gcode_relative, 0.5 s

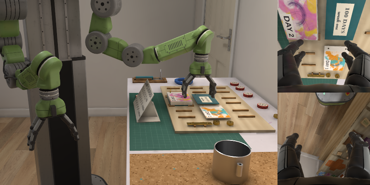R 405 -139 30, 0 0 -100, 0 100 0, 126, tips 18 -74 147, 18 74 147, -18 74 147, -18 -74 147. L 347 516 74, -1 0 -100, 44 90 -1, 107, tips 18 62 147, 18 -61 147, -18 -61 147, -18 61 146. Base. Camera 1339 -315 490, -84 45 -31, 47 88 0

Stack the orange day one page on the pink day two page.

T2 G91 G1 X76.2 Y12.7 Z-17.1 A-0.1 B-0.1 C0.2 S107.0
